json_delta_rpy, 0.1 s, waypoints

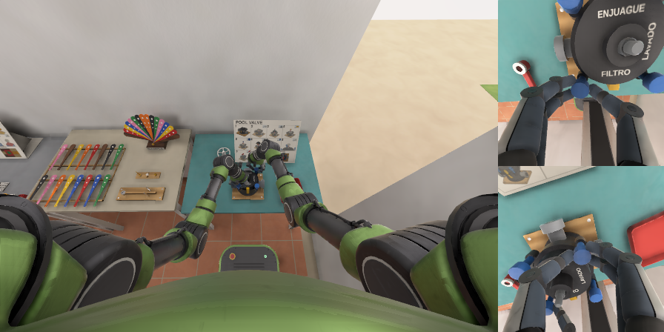R 594 -44 922, -1 -5 -100, -18 -98 5, 17, tips 0 -18 145, 12 15 146, -12 17 146. L 488 59 921, 1 6 -100, -19 -98 -6, 17, tips 0 18 145, 12 -16 146, -12 -15 147. Base. Head 0 60. Camera 100 0 1819, 50 0 -87, 0 -100 0

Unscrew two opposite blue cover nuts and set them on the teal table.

{"right": {"position": {"x": -0.3, "y": -0.6, "z": 0.2}, "rotation": {"roll": 0.7, "pitch": 0.1, "yaw": 49.9}, "grip": 0.02, "thumb": {"thumb_x": 0.0, "thumb_y": 19.9, "thumb_z": -8.8}, "index": {"index_x": 0.0, "index_y": -13.4, "index_z": -5.7}, "middle": {"middle_x": 0.0, "middle_y": -14.6, "middle_z": -5.9}}, "left": {"position": {"x": 0.5, "y": 0.1, "z": -0.1}, "rotation": {"roll": -0.6, "pitch": 0.0, "yaw": 53.4}, "grip": 0.02, "thumb": {"thumb_x": 0.0, "thumb_y": -21.4, "thumb_z": -9.4}, "index": {"index_x": 0.0, "index_y": 14.8, "index_z": -5.9}, "middle": {"middle_x": 0.0, "middle_y": 16.0, "middle_z": -6.3}}, "base": {"forward": 0.0, "left": -0.2, "turn_left": 0.0}, "head": {"pan": -0.1, "tilt": 0.0}}
